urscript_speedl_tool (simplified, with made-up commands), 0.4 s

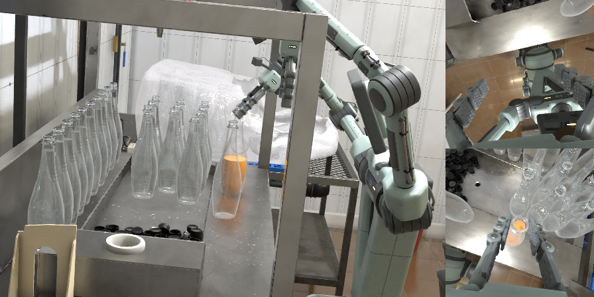R 92 403 2072, -63 77 -9, -13 0 99, 32. L 173 278 1586, 0 100 0, 4 0 100, 116. Camera 1494, 2 25 97, 100 -9 0

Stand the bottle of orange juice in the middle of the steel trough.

right: speedl(in_tool([0.007, 0.000, -0.008, 0.00, 0.00, 0.00]), a=5)
right: rq_move(195)
left: speedl(in_tool([0.000, 0.000, 0.000, 0.00, 0.00, 0.00]), a=5)
left: rq_move(0)
